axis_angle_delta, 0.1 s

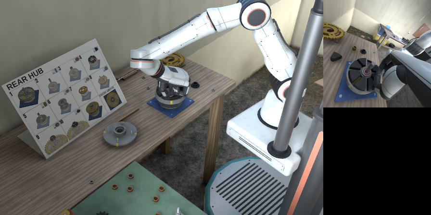R 383 303 70, 5 -8 -100, -28 -96 6, 0, tips 25 57 150, 28 73 151, 9 61 95, -14 58 85, -30 58 76. Base. Camera -482 1052 957, 61 -47 -64, -62 -78 -1

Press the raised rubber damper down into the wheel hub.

position: -0.3 -0.2 -1.5; rotation: 0.98 0.18 0.01 1.2; thumb: 0.0 0.4 0.0; index: 0.0 -0.3 0.1; middle: 0.0 0.0 -0.4; ring: -0.1 0.1 -0.4; little: 0.0 0.1 -0.3
base: 0.0 0.0 0.0
